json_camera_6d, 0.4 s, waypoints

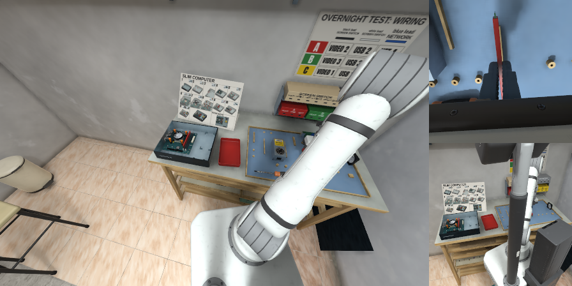R 484 65 744, 0 65 76, 98 15 -13, 5. Base. Camera 1536, 0 -65 -76
{"arm": {"position": [0.484, 0.065, 0.744], "rotation": [0.200, -0.745, 0.636, 0.980, 0.154, -0.128], "gripper": 0.005}, "base": [0.000, 0.000, 0.000]}

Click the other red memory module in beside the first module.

{"arm": {"position": [0.473, 0.050, 0.730], "rotation": [0.200, -0.744, 0.637, 0.980, 0.155, -0.127], "gripper": 0.000}, "base": [0.000, 0.000, 0.000]}
